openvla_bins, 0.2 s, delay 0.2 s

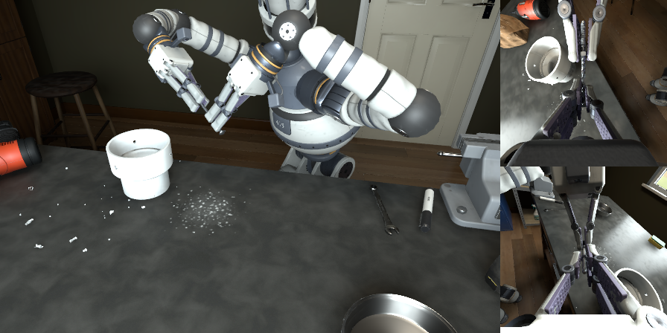R -112 -147 773, 56 77 -29, -61 15 -78, 9. L -67 -101 747, -61 62 49, 56 -10 82, 5. Camera 460, 0 -84 -54

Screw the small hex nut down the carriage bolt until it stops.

128 128 128 179 198 103 43 128 128 128 128 128 128 0
